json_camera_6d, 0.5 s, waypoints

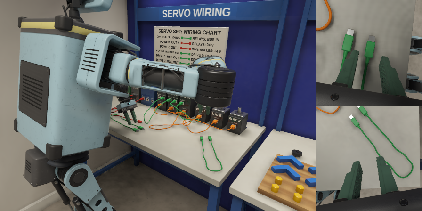R 209 23 960, 14 80 58, 85 20 -49, 25. L -150 96 1238, 35 94 -2, -68 23 -70, 34. Base. Camera 566, 2 -94 -34
{"right": {"position": [0.209, 0.023, 0.960], "rotation": [0.512, -0.560, 0.651, 0.847, 0.204, -0.491], "gripper": 0.025}, "left": {"position": [-0.150, 0.096, 1.238], "rotation": [0.649, -0.256, -0.716, -0.677, 0.235, -0.698], "gripper": 0.034}, "base": [0.000, 0.000, 0.000]}

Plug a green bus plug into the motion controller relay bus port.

{"right": {"position": [0.209, 0.024, 0.960], "rotation": [0.513, -0.559, 0.652, 0.847, 0.205, -0.491], "gripper": 0.025}, "left": {"position": [-0.141, 0.128, 1.239], "rotation": [0.662, -0.260, -0.703, -0.662, 0.239, -0.711], "gripper": 0.034}, "base": [0.000, 0.000, 0.000]}
